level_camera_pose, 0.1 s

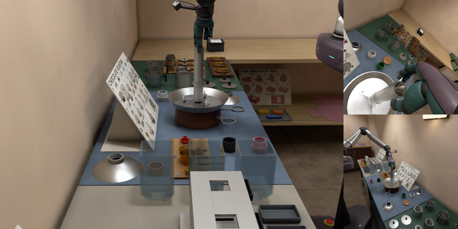R 103 327 1448, 0 100 0, 2 0 100, 48, tips 15 15 124, 24 78 125, 7 78 126, -10 40 62, -22 39 56. Base. Camera 642, 0 39 92, 100 1 0
R526582612500600500502500600048t500500500i500500500m500500500r500500500l500500500 B500500500

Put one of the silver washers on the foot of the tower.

R526574612500600500503500600047r500500502l500500501
